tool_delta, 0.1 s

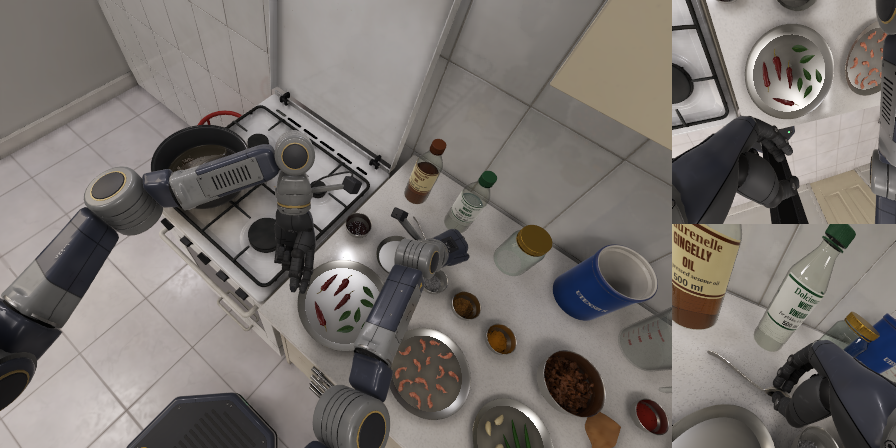R 314 797 387, 11 98 19, 87 -19 46, 3, tips 16 37 122, 23 54 124, 6 54 123, -10 40 61, -21 39 55. L -23 641 234, -11 26 -96, -16 -96 -24, 27, tips 15 -25 124, 24 -68 125, 6 -67 125, -10 -40 66, -21 -39 59. Camera 815, 7 87 49, 100 -8 0

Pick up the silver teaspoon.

R501501498500500500497t500501500i500498500m500499500r500500497l500500498 L500500500t500500500i500500500m500500500r500500500l500500500
